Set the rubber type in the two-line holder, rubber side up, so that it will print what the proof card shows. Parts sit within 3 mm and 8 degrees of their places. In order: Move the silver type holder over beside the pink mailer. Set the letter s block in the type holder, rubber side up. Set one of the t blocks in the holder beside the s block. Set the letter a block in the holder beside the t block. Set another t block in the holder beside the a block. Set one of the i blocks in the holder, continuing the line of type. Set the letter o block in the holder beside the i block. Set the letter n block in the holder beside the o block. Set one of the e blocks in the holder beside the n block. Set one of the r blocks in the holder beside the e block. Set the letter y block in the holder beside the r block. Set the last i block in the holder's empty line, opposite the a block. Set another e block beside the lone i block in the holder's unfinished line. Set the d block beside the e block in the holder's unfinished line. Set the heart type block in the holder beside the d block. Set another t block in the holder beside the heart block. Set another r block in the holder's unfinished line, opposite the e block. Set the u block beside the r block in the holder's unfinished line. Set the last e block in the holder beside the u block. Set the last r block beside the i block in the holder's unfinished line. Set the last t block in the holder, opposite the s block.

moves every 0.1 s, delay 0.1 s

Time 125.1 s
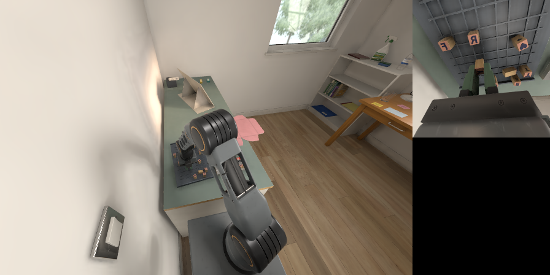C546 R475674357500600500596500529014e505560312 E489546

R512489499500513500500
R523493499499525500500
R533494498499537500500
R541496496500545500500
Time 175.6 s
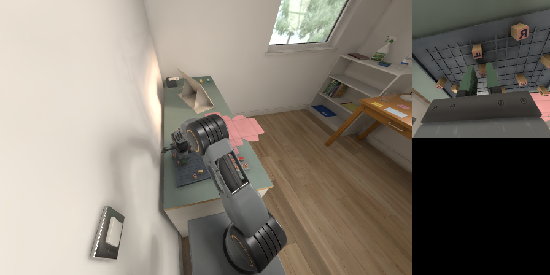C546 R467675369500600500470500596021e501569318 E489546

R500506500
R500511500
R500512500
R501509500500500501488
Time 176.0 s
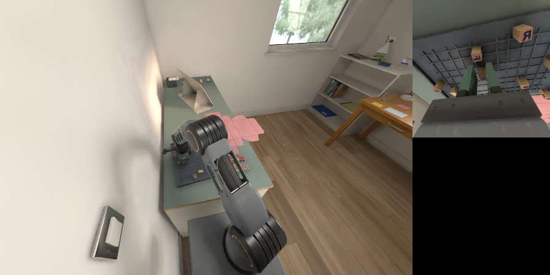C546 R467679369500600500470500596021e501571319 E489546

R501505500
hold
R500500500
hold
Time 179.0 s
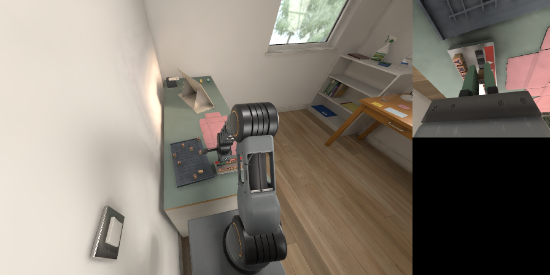C546 R523675365500600500478500598014e530556317 E489546

R500509501
R500508500
R500508499
R500507499
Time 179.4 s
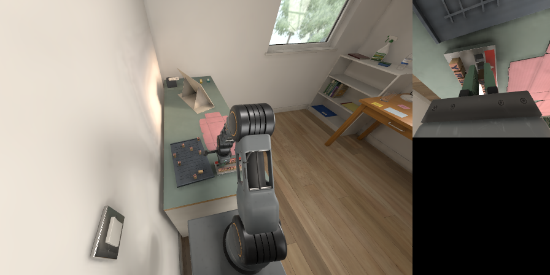C546 R523679366500600500478500598014e529559319 E489546

R500505500
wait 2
R500500499500500500510
R500500499500500500507
hold
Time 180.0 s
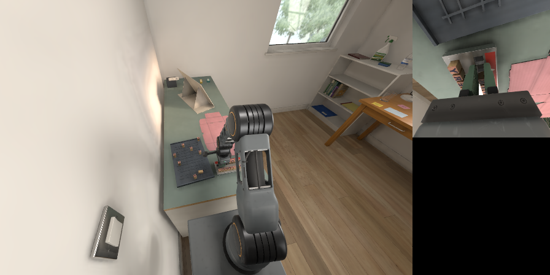C546 R523680366500600500478500598014e529559320 E489546

hold
R500500500
hold
R500498500
R500490500
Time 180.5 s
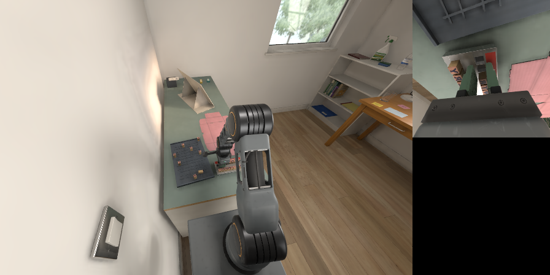C546 R523680366500600500478500598021e529559320 E489546

R499482500500501500500
R494484497500506500500
R486490492500512501500
R473493484500524501500
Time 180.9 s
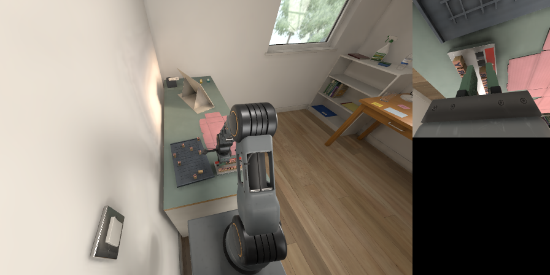C546 R521674364500600500485500599021e528555315 E489546

R461494477500535500500
R452496472500542500500
R447500468500547500500
R448505469499546501500
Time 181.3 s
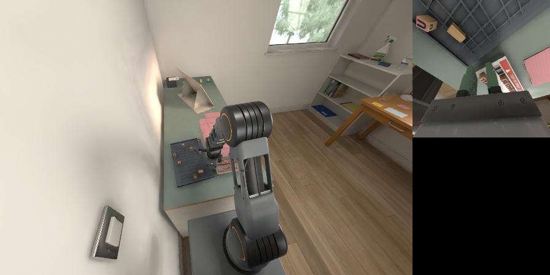C546 R507672356500600501529499596021e522552310 E489546

R454508473499541501500
R468508480500530500500
R479506487500519500500
R490503494500509501500
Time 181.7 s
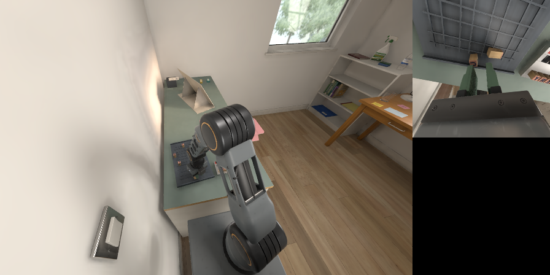C546 R488674344501600500578499563021e512553306 E489546

R497501499
hold
hold
R502502500
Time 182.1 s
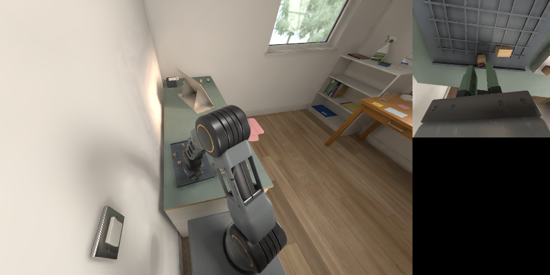C546 R485675342500600501583500556021e510553306 E489546

R503504501
R502506501
R501508500
R500509500
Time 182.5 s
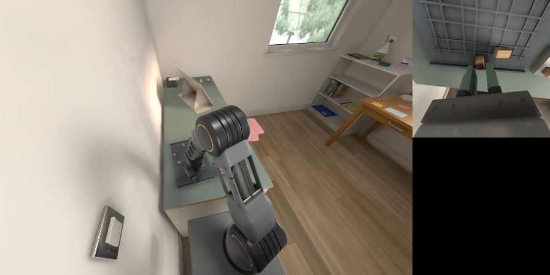C546 R486677342500600500583500556021e510554307 E489546

R500508500500500500488
R500505500
hold
hold
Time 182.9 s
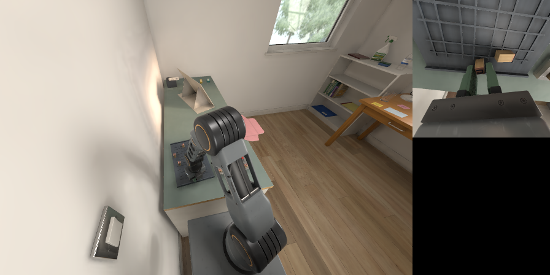C546 R486680342500600500583500556021e508556309 E489546

hold
hold
R500499500
R500494500
R500488500
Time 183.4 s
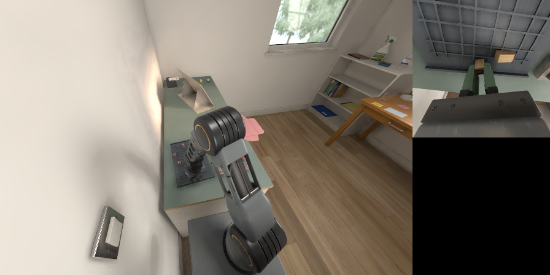C546 R486680342500600500583500556014e509555308 E489546

R500481500
R501476500499501500500
R504481502499506500500
R507489505500512500500
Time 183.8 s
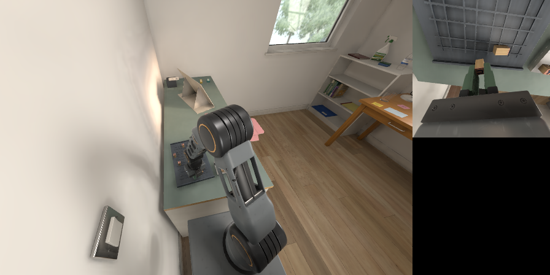C546 R486671342500600500584500555014e513551303 E489546

R514494510500523500500
R521494514500534500500
R526496517500543500500
R530499520500549500500
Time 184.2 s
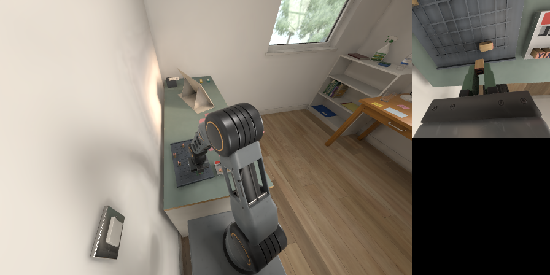C546 R493668347500600500599500517014e517550304 E489546

R531501521500551500500
R531501521500551499500
R531502520500551499500
R530504520500550500500
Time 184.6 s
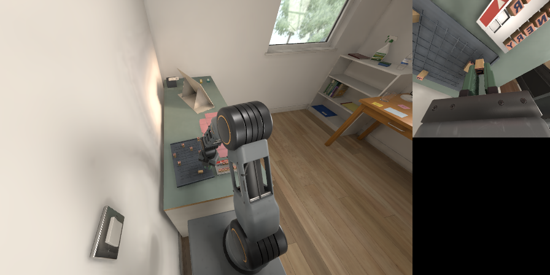C546 R507668357500600500582500443014e523551309 E489546

R528506518500546500500
R524506516501539500500
R516505511501528499500
R509503506500517499500
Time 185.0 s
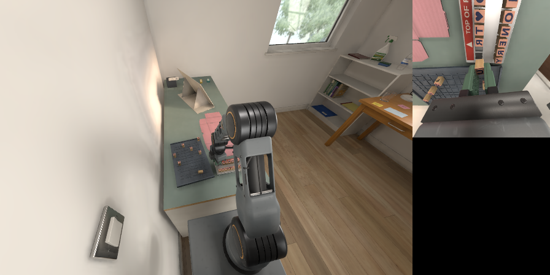C546 R517671363500600500537500407014e527554313 E489546

R504502503500508500500
hold
R500499500
hold
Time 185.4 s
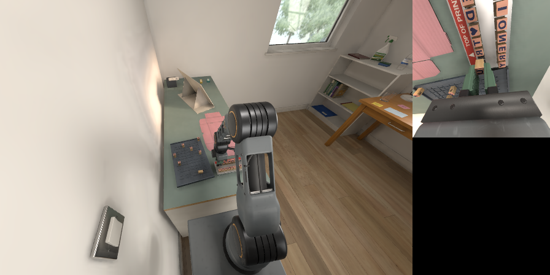C546 R520672365500600500521500402014e528555315 E489546

hold
hold
R500503499
R500506498
R500508498
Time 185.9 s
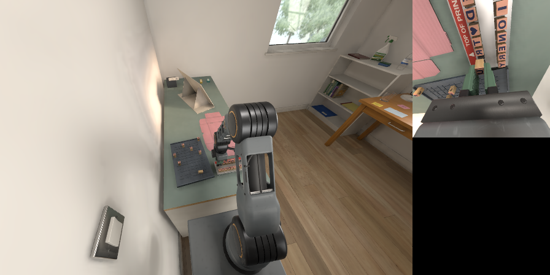C546 R519672365500600500521500402014e528555315 E489546

R500508499
R500508500
R500508501
R500508500
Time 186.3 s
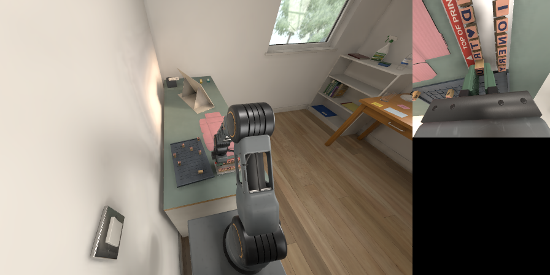C546 R519675365500600500521500402014e528556317 E489546

R501508500
R500507500
R500508499
R500505499
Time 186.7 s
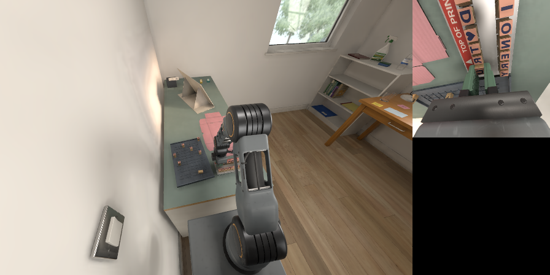C546 R519679365500600500521500402014e527559319 E489546

hold
hold
R500501499499500500510
R500501499499500500507
hold
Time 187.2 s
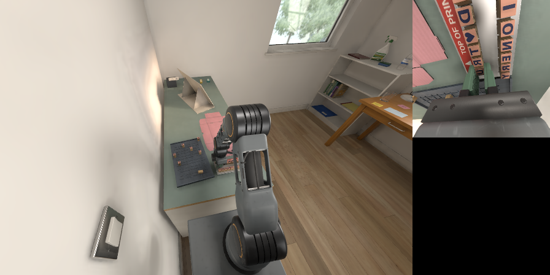C546 R520680365500600500522500402014e527559320 E489546

R500500500
R500494501
R500485501
R499482503
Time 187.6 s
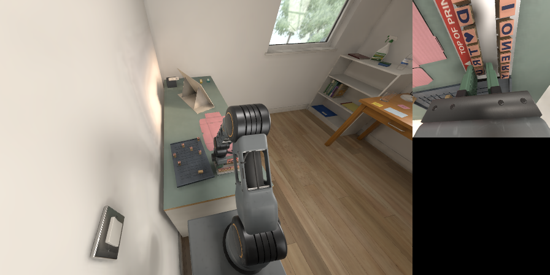C546 R520678365500600500522500402021e528558318 E489546

R495487507
R489492516500500501500
R483493527
R476494537500500502500
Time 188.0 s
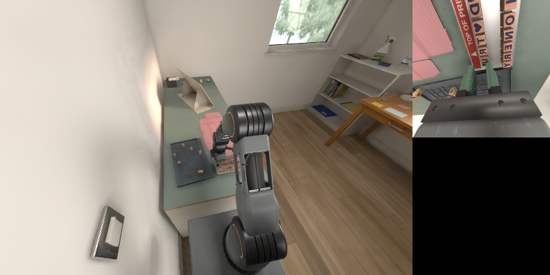C546 R517673368500600500521500402021e527557317 E489546

R470497546
R467500550500500502500
R466501552500500502500
R467502552500500503500
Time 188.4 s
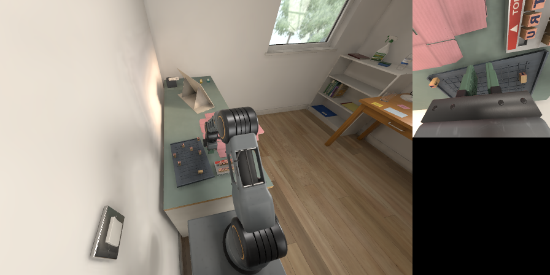C546 R503672390497600499521500402021e520571328 E489546

R467504552500500503500
R470506547
R474507539500501502500
R480506531
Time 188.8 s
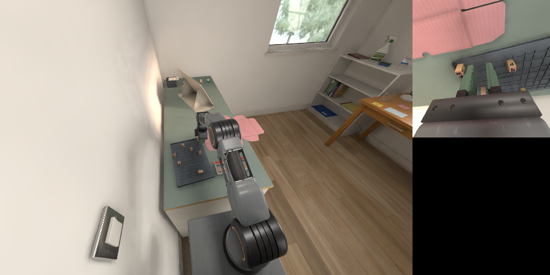C546 R489673411494600498521499402021e514594338 E489546

R487505521
R493503512
R497501505
R499501502
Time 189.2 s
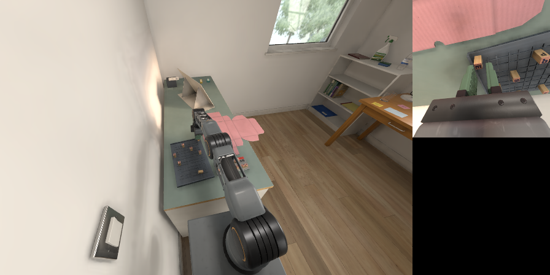C546 R484675418493600498520500402021e513608340 E489546

R500501501500500501500
hold
hold
R498504500500499502500
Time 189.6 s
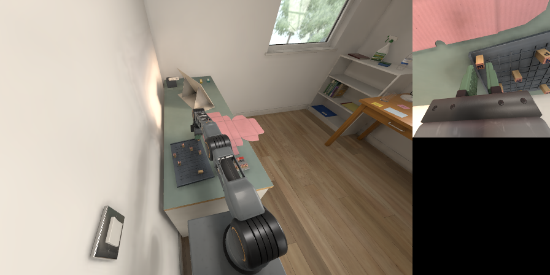C546 R483675419492600498520500402021e513610341 E489546

R497510500500499504500
R498512500499500503500
R499509499499500501488
R499505499500500500500
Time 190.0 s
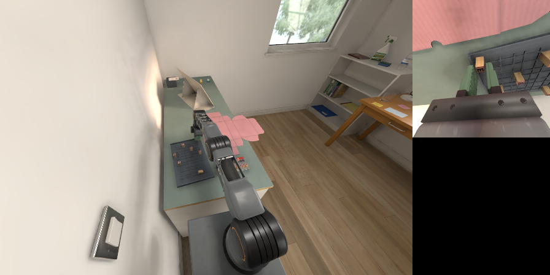C546 R482679419488599497521500402021e513613341 E489546

hold
R500500500
hold
hold
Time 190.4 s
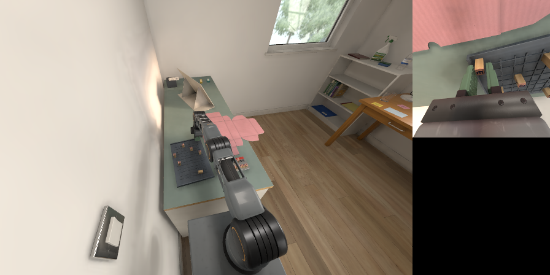C546 R482680419489599498521500402021e513613341 E489546

hold
hold
R500499500
R500494500
R500488500
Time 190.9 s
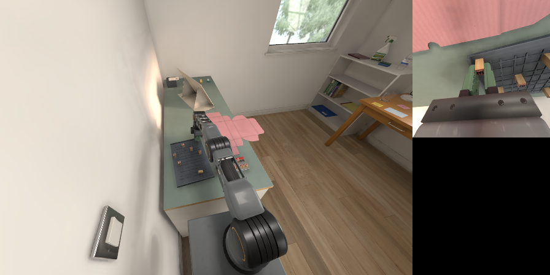C546 R482679419489599497521500402014e513612341 E489546

R500480500
R500477499
R503481496
R506490490
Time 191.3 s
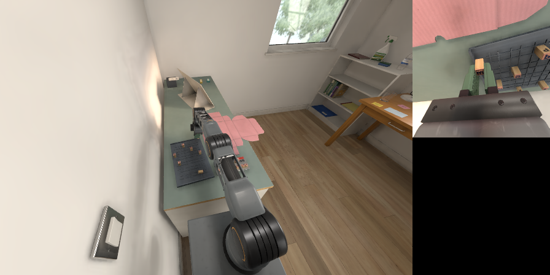C546 R482672419488599498521500402014e513607341 E489546

R512493480
R518493470
R524494459
R529498451
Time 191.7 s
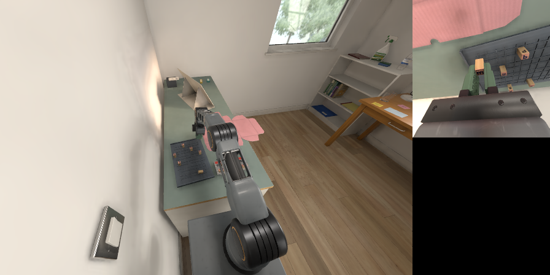C546 R487668411488599498521501402014e516588336 E489546

R530500447
R531501446
R531503446
R530505448
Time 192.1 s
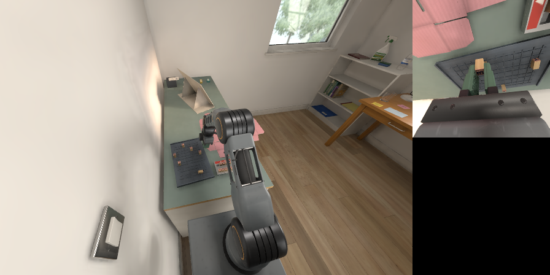C546 R502668386488599499521501402014e524562322 E489546

R527507453
R522507461
R516506473
R509504484
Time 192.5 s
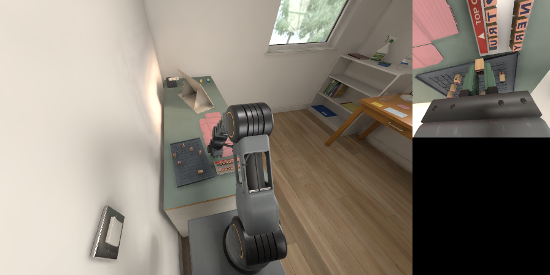C546 R513670367488599498521501402014e528555315 E489546

R504502492
hold
hold
hold
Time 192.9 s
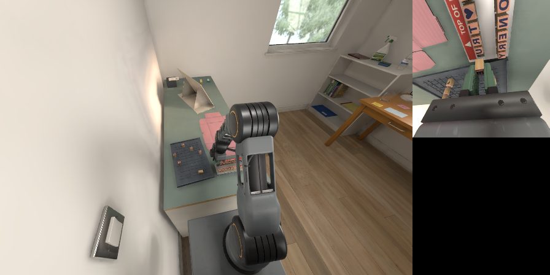C546 R515671364488599498521500402014e529555315 E489546

R501503499
R501506498
R501508498
R500509499
R500509500
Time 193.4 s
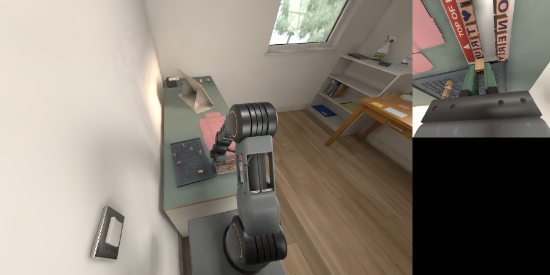C546 R515674364488599497521500402014e529556316 E489546

R500508500
R500507500
R500507500
R500508500
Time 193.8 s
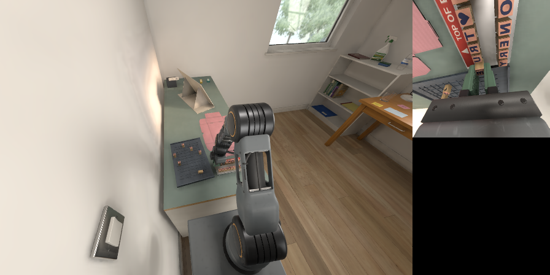C546 R515677364488599497521500402014e528558318 E489546

R500508499
R500505499
hold
hold
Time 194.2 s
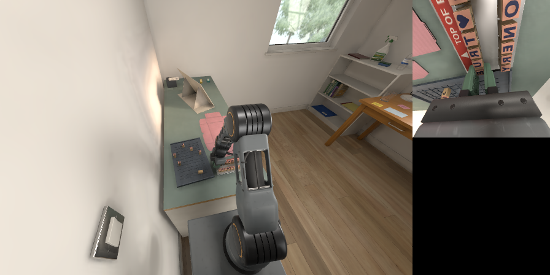C546 R515679364488599498522500402014e528559320 E489546

R500501499500500500510
R500501499500500500507
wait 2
R500500500
hold
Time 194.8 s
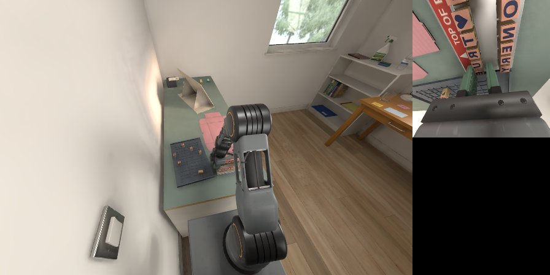C546 R515680363488599498521500402021e528559320 E489546

R500498501
R500490500
R499482500500499500500
R494483502500495500500
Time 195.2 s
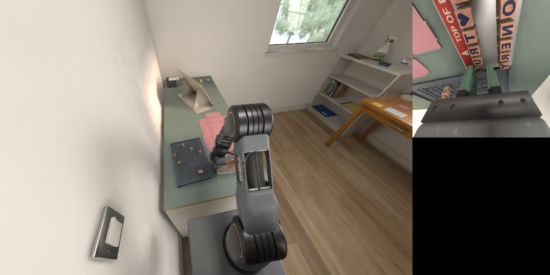C546 R515675364488599498522500402021e528557317 E489546

R486490505501489500500
R472493510502479499500
R458494514504469498500
R447496518504461498500
